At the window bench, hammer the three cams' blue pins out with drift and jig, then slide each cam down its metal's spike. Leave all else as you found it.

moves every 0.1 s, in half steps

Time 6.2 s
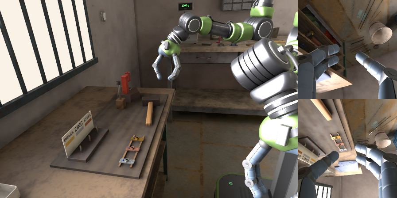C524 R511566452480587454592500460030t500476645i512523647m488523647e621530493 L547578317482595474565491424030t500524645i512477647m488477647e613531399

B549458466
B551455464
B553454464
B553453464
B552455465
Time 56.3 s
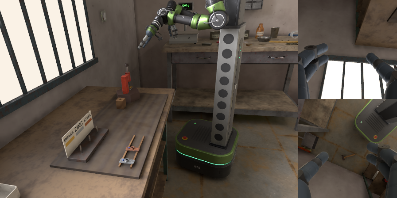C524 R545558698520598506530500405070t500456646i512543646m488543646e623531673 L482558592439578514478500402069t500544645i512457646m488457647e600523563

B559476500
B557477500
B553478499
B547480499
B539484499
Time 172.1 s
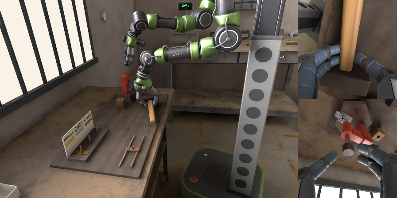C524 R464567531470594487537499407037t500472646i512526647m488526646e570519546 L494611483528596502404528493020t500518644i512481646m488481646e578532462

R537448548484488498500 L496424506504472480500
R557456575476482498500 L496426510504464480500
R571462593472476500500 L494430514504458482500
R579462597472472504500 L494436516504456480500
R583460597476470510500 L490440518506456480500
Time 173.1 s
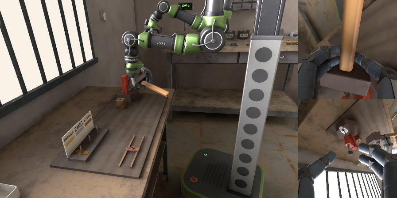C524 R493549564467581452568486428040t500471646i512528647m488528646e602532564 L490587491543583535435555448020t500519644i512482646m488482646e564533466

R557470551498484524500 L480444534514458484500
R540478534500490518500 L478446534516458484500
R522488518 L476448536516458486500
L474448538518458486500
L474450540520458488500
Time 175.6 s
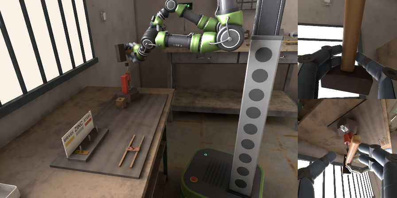C524 R500545570462578450573492433040t500471646i512528647m488528646e611533563 L468555536441505581501600494019t500521645i512484646m488484646e580531459

L524502510520468520500
L522502506516476516500
L518500504512484512500
L512498502
L508496500504496504500
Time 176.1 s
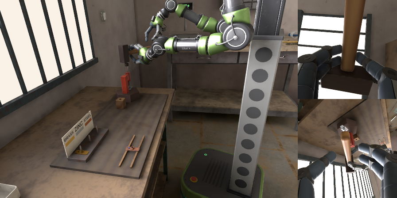C524 R500545570462578450573492433040t500471646i512528647m488528646e611533563 L471556537430492571492600503019t500521645i512484646m488484646e585530452

hold
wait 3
R504498498 L502494500
hold
R504498496 L502492500
hold
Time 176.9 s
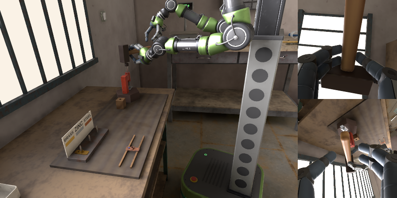C524 R500545570462578450573492433040t500471646i512528647m488528646e611533563 L471556537430492571492600504019t500521645i512484646m488484645e585529452

hold
L502494498
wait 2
R500508496 L504498500502500502500
R498516492 L504502500
R492530486498500500500 L504506500504500504500
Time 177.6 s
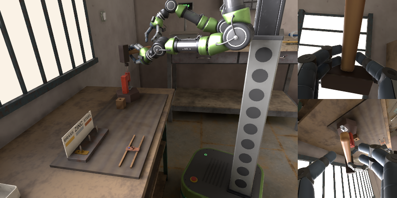C524 R499547569462578450573492433040t500471646i512528647m488528646e611533563 L471556537430491571491600504019t500521645i512484646m488484646e585529452

R488538482 L504508500504498504500
R484546480
R484546480500498500500
R486540482
R490530486
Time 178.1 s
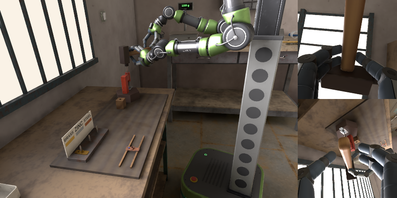C524 R496556565463577449574491433040t500471646i512528647m488528646e611533563 L471558537429488570489599506019t500521645i512484646m488484646e585530452

R496516492
hold
hold
R504500498t500505500i500496500m500496500
Rt500512500i500488500m500488500
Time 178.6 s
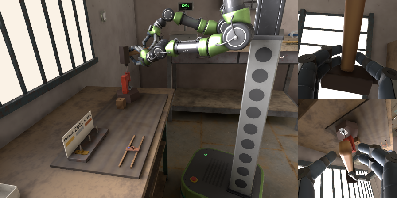C524 R495558564463577449574492433036t500473646i512526647m488527646e611533563 L472558537429489570489599506019t500521645i512484646m488484646e585529452

Rt500512500i500488500
Rt500506500i500489500m500489500
Rt500503500i500494500m500495500
Rt500506498i500497499m500497499
Rt500517493i500490496m500491496 Lt500467483
Rt500525487i500484492m500483492
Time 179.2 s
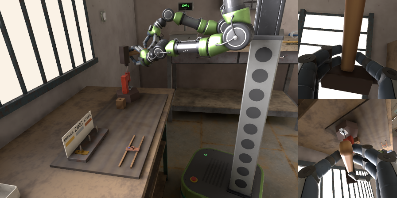C524 R495558564463577449574492433016t500483645i512515647m488517647e611533563 L472558537429489570489599506019t500521645i512484646m488484646e585530452

Rt500523489
Ri500483493
Rt500523489i500481492m500481492
Rt500524488i500480491m500480491
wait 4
R502496502i500479491
hold
Rm500479491
hold
hold
R504498500 L504498498t500482493i500511496m500511496
Lt500499500i500501500m500501500
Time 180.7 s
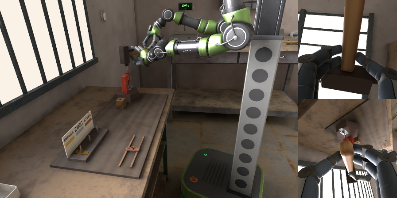C524 R495558565463577449574492433014t500485644i512515646m488516646e611533563 L472558537429488570489599506020t500522645i512484646m488484646e585530452

Lt500501500i500499500m500499500
Lt500502500i500497500m500497500
Lt500502500i500496500m500496500
Lt500504499i500492500m500492500
Lt500505500i500492501m500492501
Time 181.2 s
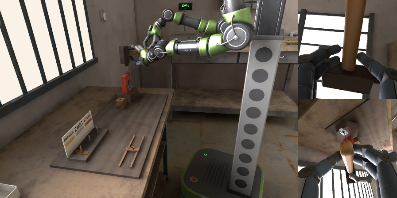C524 R495558565463577449574492433014t500485644i512515646m488516646e611533563 L472558536429488570489599506031t500527645i512478646m488479646e585529452

hold
Lt500500501m500496501
Li500498500m500498500
R502496500500496500500 L504498506498502500500
R502494502498486498500 L504498516496504498500
R500492502498484498500 L504496530494506496500
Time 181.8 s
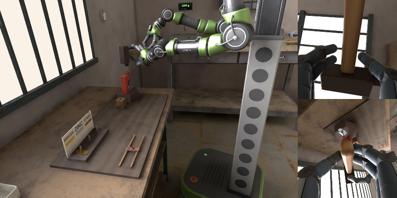C524 R495558565466577447577491437014t500485644i512515646m488516646e610533563 L472558538430490571490599505037t500528646i512473647m488473647e584530452

L506496546492508494500
R502496500500494500500 L507494556490510494500
L509494562490510494500
L509492562490510492500
L511494562490510492500
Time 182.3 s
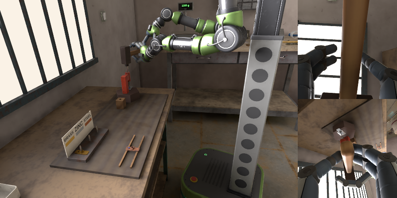C524 R495558565468577446579491440014t500485644i512515646m488516646e608533564 L473557550435498576495600498037t500528646i512473647m488473646e578531453

L509492556490510492500
L507494548490510494500
L496462522492508506500
L478406488492506526500
L488356482494504542500
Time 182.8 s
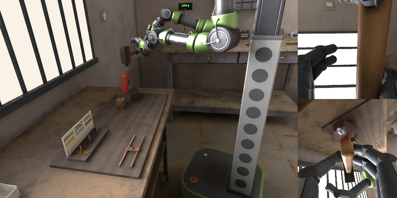C524 R494557565467577445579491440014t500485644i512516646m488515646e608533564 L472551556439501579491599492041t500532646i512473647m488473646e573532456

L520328512493504550500
Rt500523489i500477490m500481492 L544362538496504536500t500492499
L544452542498502510500t500490499
L516586520502498472500t500491499
L480716490507496434500t500493499
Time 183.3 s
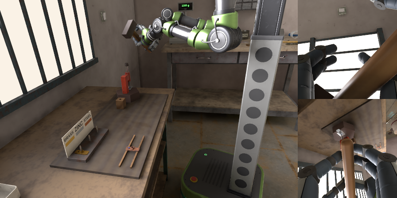C524 R496558565468577445579490440014t500485644i512516647m488516646e609533564 L477540561440495580480598492037t500527645i512473647m488473646e572532454

L456756464509496422500t500495499
L456640454504496456500t500499500
Rt500522490i500479490 L472500462500498498500t500502500
L490442476496498514500t500504501
L500454490498500512500
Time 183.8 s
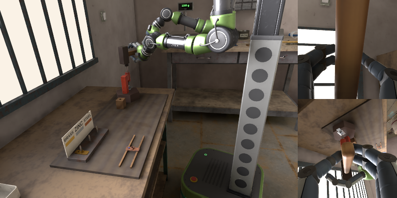C524 R495558565468577446579490440014t500485644i512516647m488515646e608533564 L470558554439505579501600494037t500527645i512473647m488473646e572533458

hold
Rt500521491m500482492
Ri500480491
hold
hold
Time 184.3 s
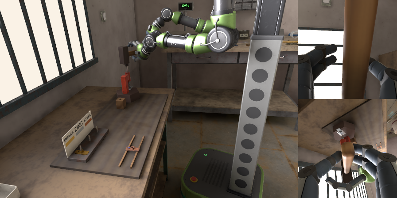C524 R495558565468577446579490439014t500484645i512516647m488515646e608533564 L470557554439505579499600494038t500528646i512473647m488473646e572533458

hold
hold
hold
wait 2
L502436494498500520500
R502500500498498500500t500520491m500483492 L506374496496500538500
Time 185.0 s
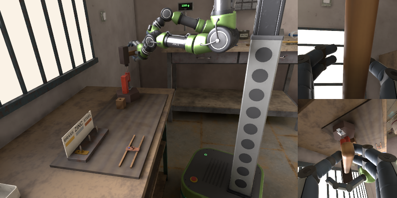C524 R495558565468577446579490439014t500484645i512516647m488515646e608533564 L470556554439504579497600493038t500528646i512473647m488473646e572532458

L534334522493502550500
L555334553496504548500
Rt500522490i500478490m500483493 L557408557496502524500t500492499
Rt500523489i500477489m500481492 L538512538500500492500t500490499
L498654504506496452500t500491499
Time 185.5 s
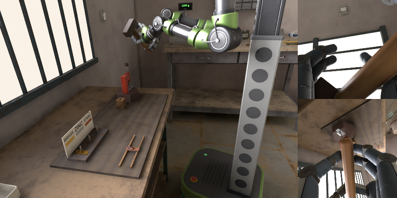C524 R495558565468577445580490440014t500485644i512516647m488515645e608533564 L477533561441492580474596490040t500530645i512473647m488473646e573532454

L464760474511496420500t500493499
Rt500524489 L456706460
L466554460502496482500t500502500
L482404470496500526500t500504501
L492340476494502548500
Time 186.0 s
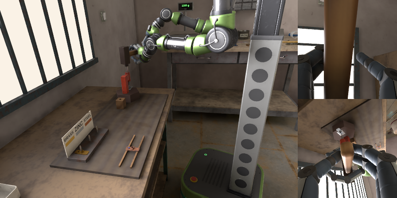C524 R494558565468577445580490440014t500484645i512515646m488515646e608533564 L471559555439505579501600494036t500526645i512473647m488473646e572532458

Rt500523489i500480491 L518320504493504552500
R506500500 L550324543493504552500
Ri500479490m500483493 L557380559496502532500
L544474546500500504500t500491499
Rt500524489i500478489m500481492 L508612514504498464500t500491499
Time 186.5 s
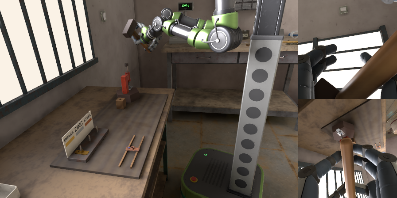C524 R495558565468577445579490440014t500484645i512515646m488515645e608533564 L477533560441491580473596490041t500531646i512473647m488473646e573532454

L472736482509496428500t500493499
L456738462509494426500
L462604458504496466500t500501500
Ri500480491 L478444468498498514500t500503500
R504496500 L492356474494502542500
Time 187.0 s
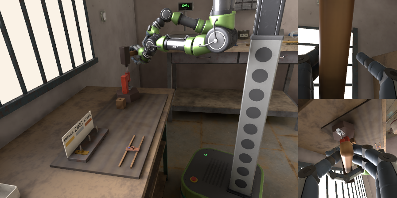C524 R494558565468577445580490440014t500483645i512514645m488515646e608533564 L471561555439506579503600494036t500526645i512473647m488473646e571533458

Rt500524489i500481492m500482493 L508322494493502552500
L542326530493504552500
R506504500m500484494 L555354557496504540500t500495500
L551444553498500512500t500492500
L522568524502498476500t500491500
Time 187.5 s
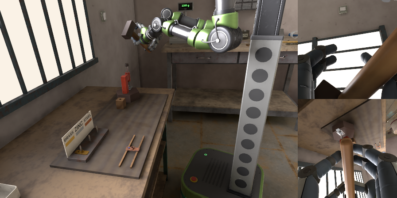C524 R495558565468577445579490440014t500484645i512515646m488515646e608533564 L477532560441491580473596490042t500532645i512473647m488473646e573532454

Rt500522490m500483493 L482702492507496438500t500492500
L458756466511496422500
Rt500521491i500481492 L458650458506496454500t500498500
Ri500482492m500481491 L474490464500498500500t500502500
Rm500483492 L488372472494500536500t500503500
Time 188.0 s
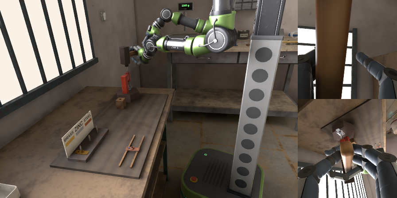C524 R494558565468577445580490440014t500483645i512515646m488515646e608533564 L471563556439507579504600494035t500525645i512473647m488473646e571533458

Rt500521491i500483493m500484494 L500324486493502550500t500503500
L532322518493504552500
Rt500520491m500487495 L553336553496504548500
Rt500520491i500481492m500486494 L553416555498502522500t500493499
L532526534500498488500t500492499
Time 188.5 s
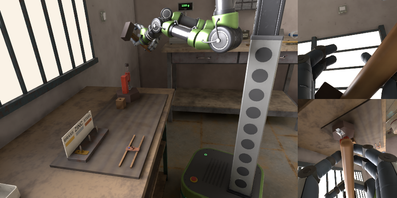C524 R495558565468577445579490440014t500484645i512516646m488515646e608533564 L476533559441491580472596491042t500532646i512473647m488473646e573532454

R500500498t500520491m500484493 L494666500507496448500t500492499
L464764472509496420500t500494500
Rt500521490i500481492m500483493 L456696458509496440500
L464544458502496484500t500501500
L482446474498498512500t500503500
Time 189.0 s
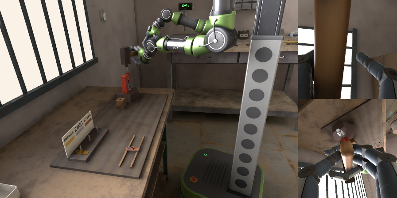C524 R495559565468577445580490440014t500484645i512515646m488515646e608533564 L471565556439508579506600495035t500525645i512473647m488472646e571533459

L496446486
hold
hold
L502496500500500502500
hold
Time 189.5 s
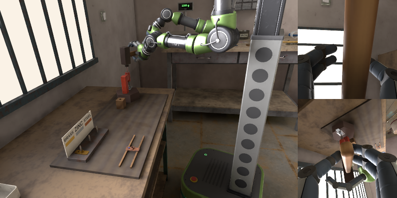C524 R495558565468577445580490440014t500484645i512515646m488515646e608533564 L470558554438505579500600494037t500528645i512473647m488473646e572533458

hold
hold
hold
hold
hold
L504498502
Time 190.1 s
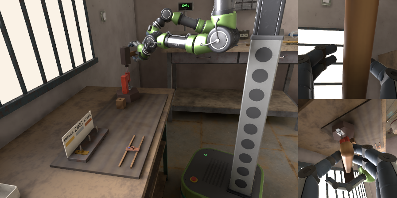C524 R495558565468577445580490440014t500484645i512515646m488515646e608533564 L470558554438505579499600493037t500528645i512473647m488473646e572533458

R502498500502502500500 L518500514
L530490524500500504500
L514436508498502520500
R502496498 L492374486496504536500
L506338502494504548500
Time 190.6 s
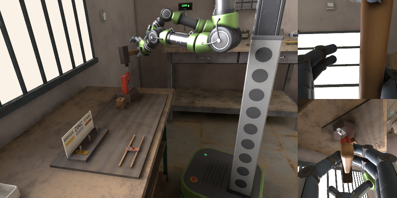C524 R494557565467577445579491440014t500484645i512516646m488514646e608533564 L472548555439499579488599492044t500535646i512473647m488473646e573532456

L532332536496504548500t500496500
Rt500522490i500480491 L544404546496502524500t500492500
Rt500522490i500478490m500482493 L532510532500500492500t500490500
Rm500482492 L496654502504498452500t500491500
L466760474509498422500
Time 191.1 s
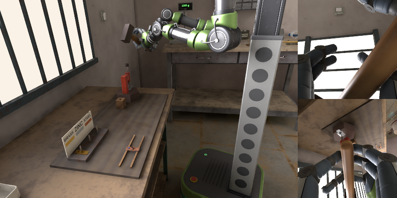C524 R495558565468577446579490439014t500484645i512515646m488515646e609533564 L476546561440497580486599493036t500526646i512473647m488473646e572532455

L456708458507496436500
L466556458502496482500t500502500
Ri500480491m500481492 L482406470496498526500t500503500
L496340480492502548500t500504500
L520322506491504552500t500502500
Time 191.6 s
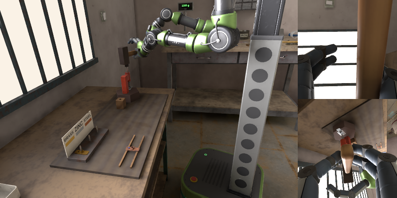C524 R494558565467577445579491439014t500484645i512516646m488514645e608533564 L471550554439500579490599492042t500532646i512473647m488473646e573532457

R506500500i500481492m500483493 L548324540493504552500
Ri500479491 L553380555498502532500
L542474544500500504500t500491499
L508612514504498462500t500491499
L472736482509496428500t500493499
